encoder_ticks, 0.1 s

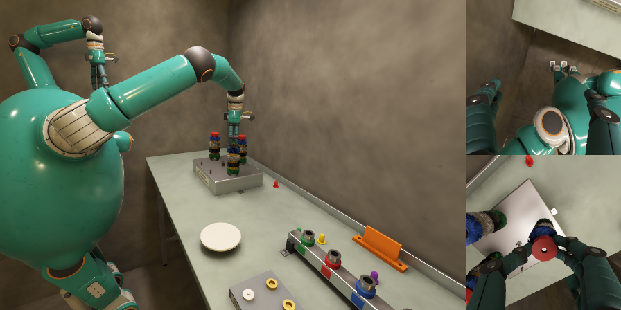R joints 125 43 -125 66 136 -72 166, 570 -174 215, 1 0 -100, -72 -69 -1, 27, tips 0 -22 145, 12 23 146, -12 22 146. L joints 35 137 20 119 -25 101 -45, 189 266 427, 0 0 -100, 0 -100 0, 126, tips 0 75 145, 12 -74 147, -12 -74 147. Torso joints 483. Base. Camera -78 -863 489, 65 69 -33, 74 -67 3
3475,2539,626,2804,3600,1227,3935,27,0,-22,145,12,23,146,-12,22,146,2445,3605,2277,3404,1763,3200,1533,126,0,75,145,12,-74,147,-12,-74,147,483,0,0,2048

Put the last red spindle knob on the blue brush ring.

3474,2537,626,2800,3600,1225,3933,26,0,-24,145,12,23,146,-12,22,146,2444,3606,2277,3404,1763,3200,1533,126,0,75,145,12,-74,147,-12,-74,147,483,0,0,2048
